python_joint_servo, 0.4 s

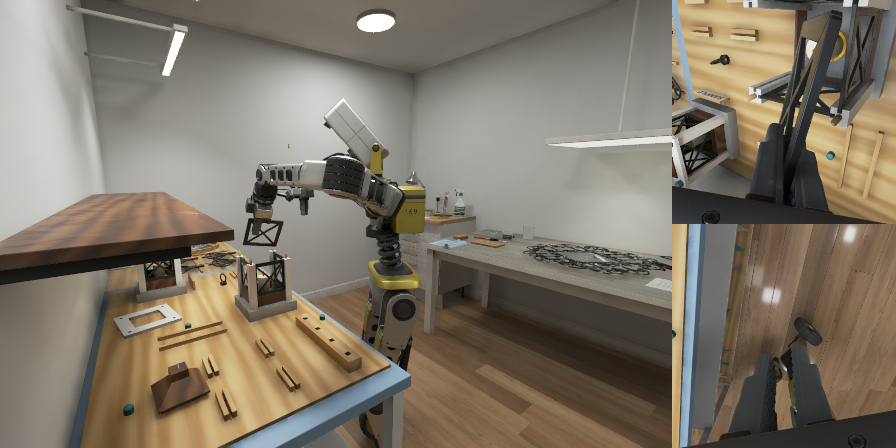R joints 134 81 -116 121 -75 102 -106, 329 -349 291, 0 0 -100, -56 -83 0, 14. L joints 118 58 -108 112 -73 58 70, 464 160 304, 32 -43 -84, -23 83 -51, 4. Torso joints 483. Base. Camera 262 1139 486, -6 -98 -17, -100 6 -1
right.servo_j([2.340, 1.421, -2.020, 2.111, -1.314, 1.781, -1.854])
right.gripper.move(0.014)
left.servo_j([2.063, 1.016, -1.885, 1.963, -1.276, 1.010, 1.228])
left.gripper.move(0.004)
torso.move(0.483)
base.move(0.000, 0.000, 0.000)

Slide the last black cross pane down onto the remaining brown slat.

right.servo_j([2.339, 1.423, -2.021, 2.113, -1.315, 1.779, -1.853])
left.servo_j([1.959, 0.851, -1.902, 1.886, -1.282, 0.777, 1.462])
left.gripper.move(0.000)
torso.move(0.484)
